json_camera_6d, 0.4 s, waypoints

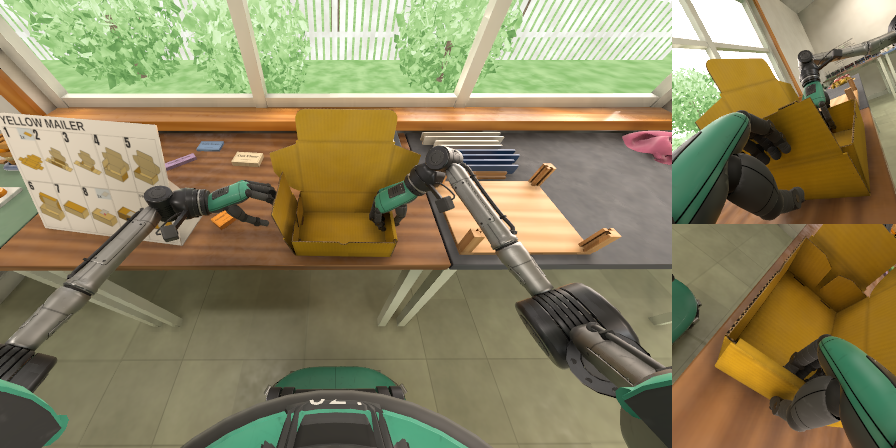R 142 5 616, 11 62 78, -99 5 10, 8, tips 15 36 124, 21 58 125, 4 60 125, -13 57 122, -27 56 109. L -163 -24 557, 68 41 61, -67 67 31, 42, tips 15 -18 125, 21 -75 126, 4 -75 126, -13 -76 122, -27 -78 109. Base. Head 0 45. Camera 1300, 0 -62 -79
{"right": {"position": [0.142, 0.005, 0.616], "rotation": [-0.023, 0.784, -0.621, -0.994, 0.051, 0.101], "gripper": 0.008, "thumb": [0.015, 0.036, 0.124], "index": [0.021, 0.058, 0.125], "middle": [0.004, 0.060, 0.125], "ring": [-0.013, 0.057, 0.122], "little": [-0.027, 0.056, 0.109]}, "left": {"position": [-0.163, -0.024, 0.557], "rotation": [0.282, 0.620, -0.732, -0.674, 0.671, 0.308], "gripper": 0.042, "thumb": [0.015, -0.018, 0.125], "index": [0.021, -0.075, 0.126], "middle": [0.004, -0.075, 0.126], "ring": [-0.013, -0.076, 0.122], "little": [-0.027, -0.078, 0.109]}, "base": [0.000, 0.000, 0.000], "head": [-0.007, 0.793]}

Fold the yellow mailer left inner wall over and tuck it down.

{"right": {"position": [0.142, 0.005, 0.616], "rotation": [-0.024, 0.784, -0.621, -0.994, 0.050, 0.101], "gripper": 0.000, "thumb": [0.015, 0.039, 0.123], "index": [0.020, 0.056, 0.124], "middle": [0.004, 0.059, 0.125], "ring": [-0.012, 0.055, 0.122], "little": [-0.027, 0.056, 0.109]}, "left": {"position": [-0.130, -0.035, 0.560], "rotation": [0.093, 0.776, -0.624, -0.773, 0.451, 0.446], "gripper": 0.042, "thumb": [0.015, -0.018, 0.125], "index": [0.021, -0.075, 0.126], "middle": [0.004, -0.075, 0.125], "ring": [-0.013, -0.076, 0.122], "little": [-0.028, -0.077, 0.110]}, "base": [0.000, 0.000, 0.000], "head": [-0.007, 0.793]}
